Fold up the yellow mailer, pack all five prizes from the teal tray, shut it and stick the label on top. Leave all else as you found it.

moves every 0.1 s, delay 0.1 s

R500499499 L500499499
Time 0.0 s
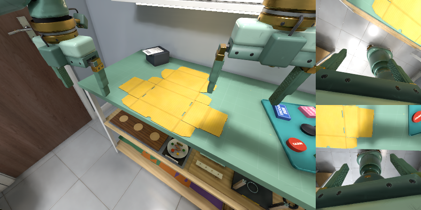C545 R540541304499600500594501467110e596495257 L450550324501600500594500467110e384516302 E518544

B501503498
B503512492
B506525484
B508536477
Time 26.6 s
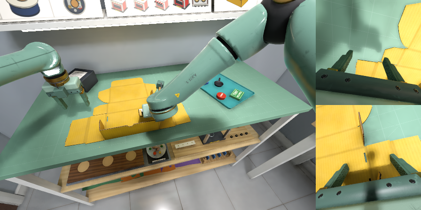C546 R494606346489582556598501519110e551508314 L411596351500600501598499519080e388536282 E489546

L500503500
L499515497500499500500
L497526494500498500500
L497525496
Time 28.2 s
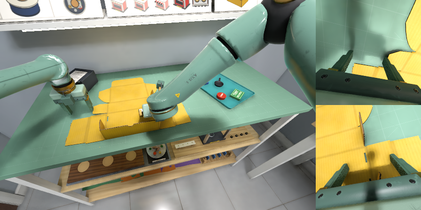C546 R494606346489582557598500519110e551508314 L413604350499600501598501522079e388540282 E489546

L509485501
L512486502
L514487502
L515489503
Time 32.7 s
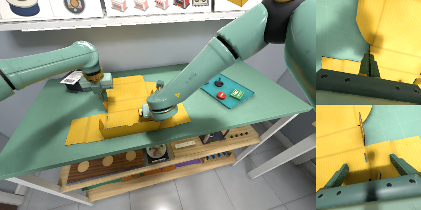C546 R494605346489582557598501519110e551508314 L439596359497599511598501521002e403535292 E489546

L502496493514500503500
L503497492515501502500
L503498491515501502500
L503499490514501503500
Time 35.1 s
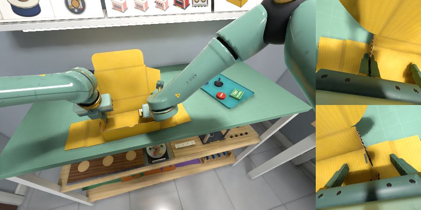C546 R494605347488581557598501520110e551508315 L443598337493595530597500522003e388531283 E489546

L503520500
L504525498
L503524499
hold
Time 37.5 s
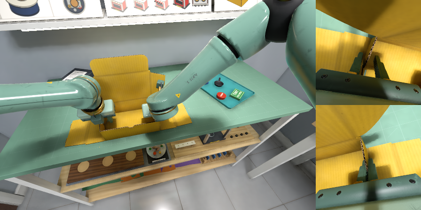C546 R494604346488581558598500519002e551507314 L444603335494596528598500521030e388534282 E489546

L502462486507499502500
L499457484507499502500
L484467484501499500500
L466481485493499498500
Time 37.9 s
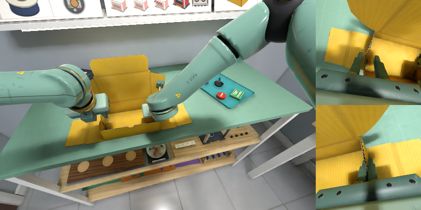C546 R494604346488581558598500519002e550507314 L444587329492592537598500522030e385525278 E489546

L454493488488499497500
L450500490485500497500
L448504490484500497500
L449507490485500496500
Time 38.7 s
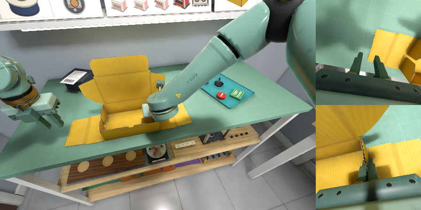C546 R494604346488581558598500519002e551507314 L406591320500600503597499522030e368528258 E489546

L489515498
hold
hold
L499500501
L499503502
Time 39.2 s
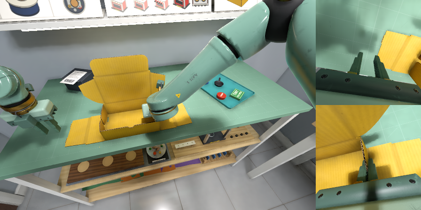C546 R494604346488581558598500519002e551507314 L402596319501600501597499522030e367532256 E489546

L499514507499501500500
L499524511499503500500
L499524509e504508509
L500517504e502504504
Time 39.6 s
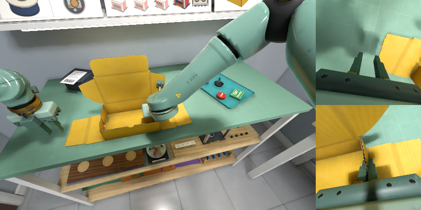C546 R494604346488581558598500519002e551507314 L401603322501600500598499520030e369535259 E489546

L503510502
L506506501
L507503502
R500508501 L507501502
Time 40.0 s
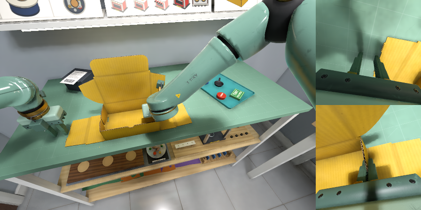C546 R494605346488581558598500519002e551507314 L403607323500600501598499520030e369536261 E489546

L505500502
L505498502
L505495502
L505493502
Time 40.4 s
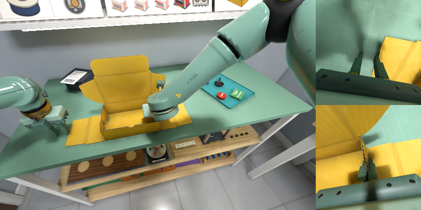C546 R494605346488581558598500519002e551507314 L404607323499600501598500520029e370535261 E489546

L505489502
L506486502
L508483502
L510483502501500498500
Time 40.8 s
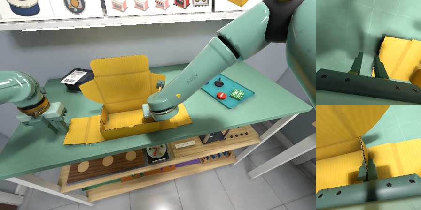C546 R494605346488581558598500519002e551507314 L405601323499600500598501520029e370532261 E489546

L513485503502500494500
L516490504503500488500
L520496505503500485500
L523501506503500486500
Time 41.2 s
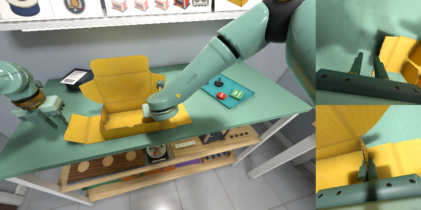C546 R494605346488581558598500519002e551508314 L408596324507600503598492520029e369532260 E489546

L524506506502500489500
L523507505501500493500
L521508505500500498500
L516511504499500503500
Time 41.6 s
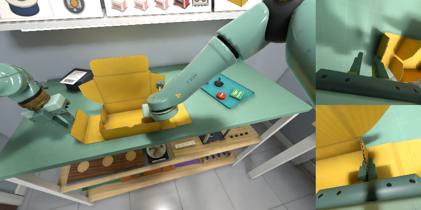C546 R494605346488581558598500519002e551507314 L417597325523597505595477519030e370535261 E489546

L507515502499500507500
L498516500498500510500
L493516499497500512500
L493514499497500513500
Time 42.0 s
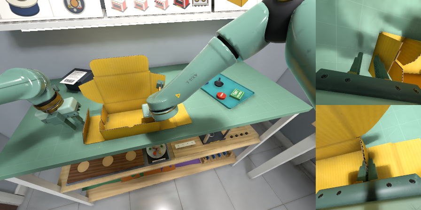C546 R494605346488581557598500519002e551507314 L421602326514599504597485519030e373535266 E489546

L496512500498500510500
L500508501499500505500
L503505501499500502500
L505502501
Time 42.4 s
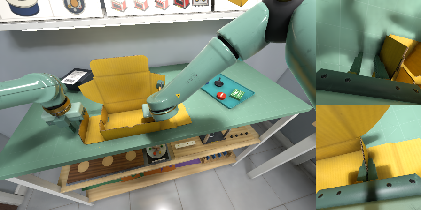C546 R494605346488581557598500519002e551507314 L419606326501600501598499520030e376535270 E489546

L505500501
L505498501
L505495501501500498500
L505493501501500495500
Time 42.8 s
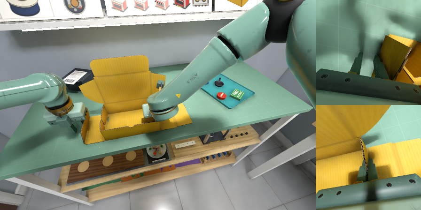C546 R494605346488581557598500519002e551507314 L420606326500600501598500520029e377534271 E489546

L506491501502500490500
L506490501503500485500
L509486502504500482500
L511483503504500481500
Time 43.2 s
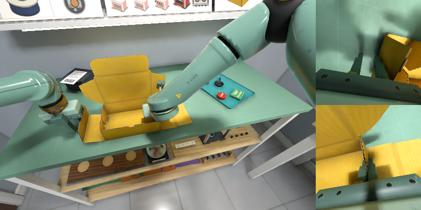C546 R494605346488581558598500519003e551507314 L421603326512599503597488520029e374535267 E489546

L513483503504500481500
L513485503504500483500
L509491502503500489500
R500508500
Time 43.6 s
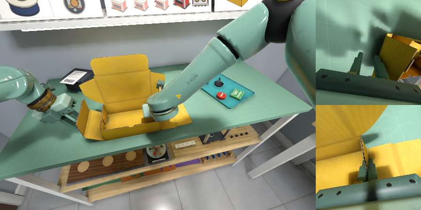C546 R494605346488580558598500519002e551507314 L425597327536593508591463518030e369538260 E489546

L501499501
hold
L501499501
L505494502500500499500
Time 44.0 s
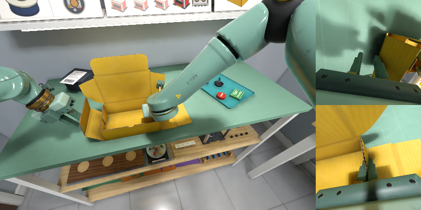C546 R494605346488580558598500519002e551507314 L426596327540591509590459518030e369538260 E489546

L509488503500500498500
L513484503e504490507
L516484504
L519488505
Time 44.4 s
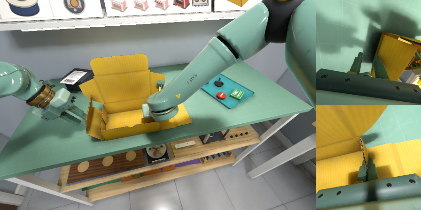C546 R494605346488580558598500519002e551507314 L430590328541591509589458518030e370535262 E489546

L520492505
L521496505
L521500505
L519503505
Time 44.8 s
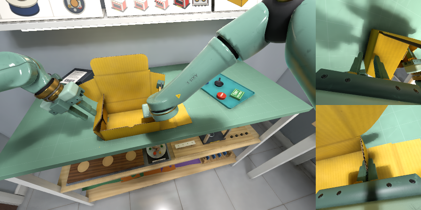C546 R494605346488581558598500519002e551507314 L438587329541591509589458518030e373534266 E489546

L517505505
L514507504
L511509503
L507512502501500504500
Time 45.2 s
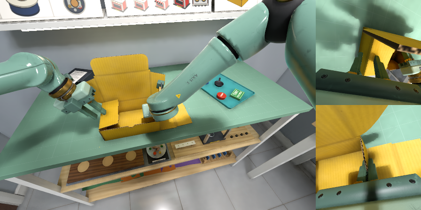C546 R494605346488581558598500519002e551507314 L446589331541591509589458518030e377534271 E489546

L503513501503500509500
L501514503506500513500
L500513506509499516500
L499512508510498517500
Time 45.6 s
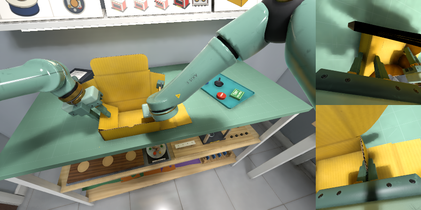C546 R494605346488581558598500519002e551508314 L447593332531594514593467516030e379533274 E489546

L498510508510498516500
L498508508509498513500
L498505507508498509500
L497504507507498507500
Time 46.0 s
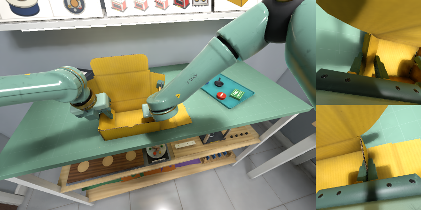C546 R494605346488581558598500519002e551508314 L447597335509595528598486516030e384530278 E489546

L496504506507498507500
L494503508510497509500
L492503510513497511500
L491504510515497509500
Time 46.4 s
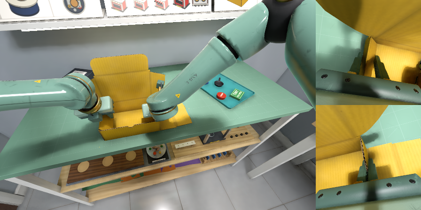C546 R494605346488581558598500519002e550508314 L445598338496590542598496518031e387530281 E489546

L492504509515499506500
L494503506509499503500e498503499
Le500499500
L497502503501500501500
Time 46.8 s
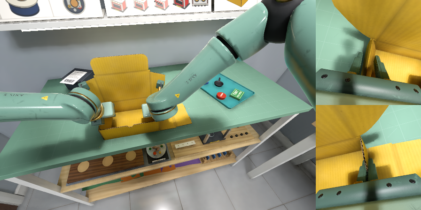C546 R494605346489581558598500519002e550508314 L444599340490582557598499520031e387531281 E489546

L497502502
hold
L497502501499499501478
L496501501500497504500
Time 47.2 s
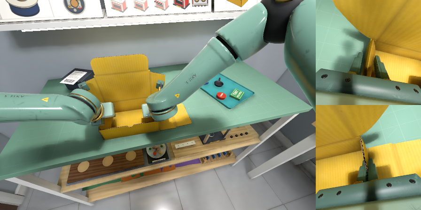C546 R494605346489581558598500519002e550508314 L444599341490581558598499519031e387531281 E489546

L495501502500495507500
L498503502
L499506502
L499510502
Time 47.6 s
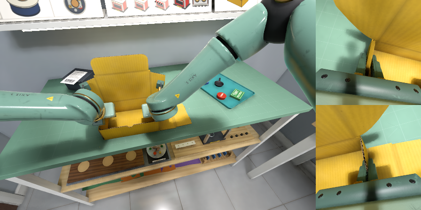C546 R494605346489581558598500519002e550508314 L443600341485581557598503522013e389531283 E489546

L499515502
L500518502500498502500
L501519501499498501500
L501517501499498500500
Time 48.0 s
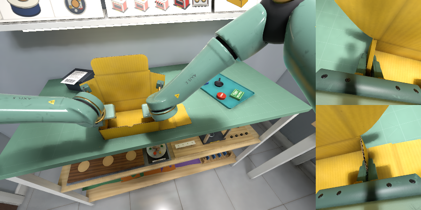C546 R494605347489581558598500519002e551508315 L443602341485580558598503521012e389533283 E489546

L501517501500499500500
hold
hold
L501514502
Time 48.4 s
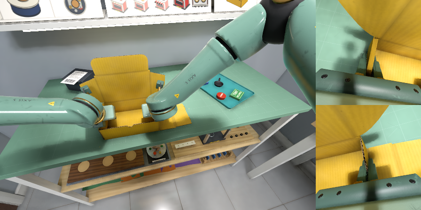C546 R494605347489581558598500519002e550508315 L443603341487581557598501521011e388534283 E489546

hold
hold
R501507501501500500528 L501512502501499502503
hold
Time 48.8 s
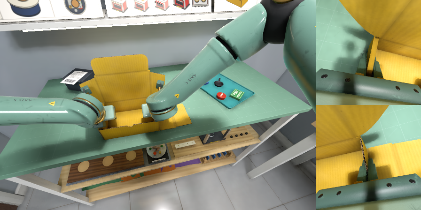C546 R494605347489581558598500519002e550508315 L443603341487581557598501521011e388534283 E489546

hold
hold
R501504500501500500500
R502492495497500500500
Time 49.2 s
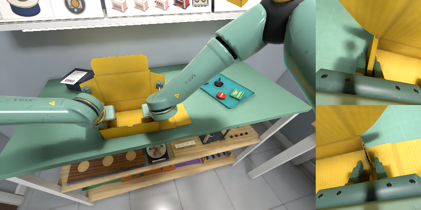C546 R494605347489581557598500519030e550508315 L443604341487582556598501520014e388534282 E489546

R502477489494500499500e516483494
R502461486491500498500e523479491 L500511502
R506456485488500497500
R519463490485500497500
